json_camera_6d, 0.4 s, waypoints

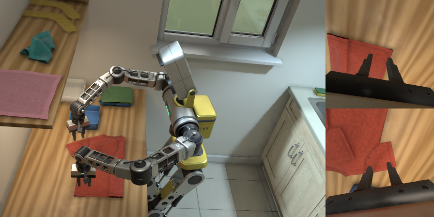R -460 155 1801, -14 76 64, -85 25 -47, 36. L -376 360 1581, -13 75 64, -99 -4 -15, 36. Base. Camera 2226, 14 -75 -64
{"right": {"position": [-0.460, 0.155, 1.801], "rotation": [0.511, 0.608, -0.608, -0.849, 0.245, -0.469], "gripper": 0.036}, "left": {"position": [-0.376, 0.360, 1.581], "rotation": [0.081, 0.656, -0.750, -0.988, -0.044, -0.145], "gripper": 0.036}, "base": [0.000, 0.000, 0.000]}

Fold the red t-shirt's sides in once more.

{"right": {"position": [-0.501, 0.157, 1.791], "rotation": [0.575, 0.591, -0.566, -0.806, 0.290, -0.516], "gripper": 0.036}, "left": {"position": [-0.416, 0.351, 1.585], "rotation": [0.055, 0.652, -0.756, -0.990, -0.064, -0.127], "gripper": 0.036}, "base": [0.000, 0.000, 0.000]}
